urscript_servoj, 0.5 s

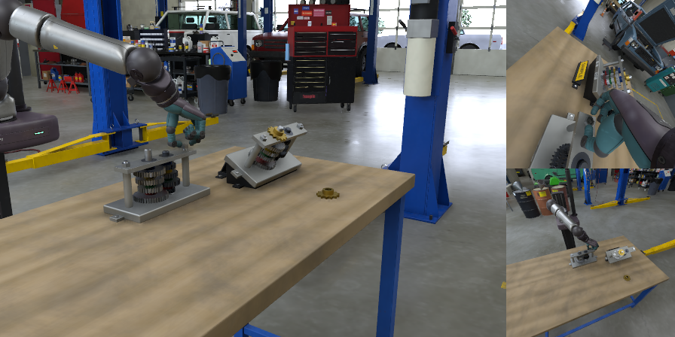R joints 16 60 43 60 -3 55 -70, 679 152 978, 1 -2 -100, 24 97 -1, 11, tips 17 29 107, 17 66 108, 6 44 74, -10 40 66, -21 39 59. Torso joints 700. Base. Camera 1489 -741 1256, -54 80 -27, 83 56 0
servoj([0.2814, 1.0493, 0.7580, 1.0386, -0.0576, 0.9581, -1.2296])
rq_move(226)
set_thumb([0.017, 0.029, 0.107])
set_index([0.017, 0.066, 0.108])
set_middle([0.006, 0.044, 0.074])
set_ring([-0.010, 0.040, 0.066])
set_little([-0.021, 0.039, 0.059])
set_torso([0.700])
set_base([0.000, 0.000, 0.0000])

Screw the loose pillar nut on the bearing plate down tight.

servoj([0.2596, 1.1359, 0.8107, 0.8842, -0.0872, 1.1765, -1.4251])
rq_move(244)
set_thumb([0.018, 0.034, 0.105])
set_index([0.018, 0.058, 0.106])
set_ring([-0.010, 0.040, 0.065])
set_base([0.000, 0.000, -0.0002])
